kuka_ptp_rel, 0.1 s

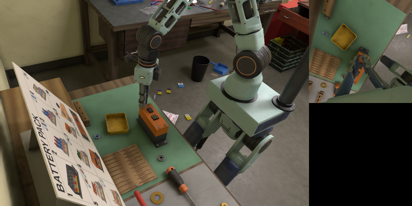R joints 70 28 55 124 -33 45 -125, 382 -158 124, -1 0 -100, -75 -66 1, 14. Torso joints 371. Base. Camera 790 469 795, -44 -60 -67, -85 51 11

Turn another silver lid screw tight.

PTP_REL {A1 2.12, A2 1.89, A3 3.09, A4 -0.11, A5 -2.63, A6 1.55, A7 -9.90}
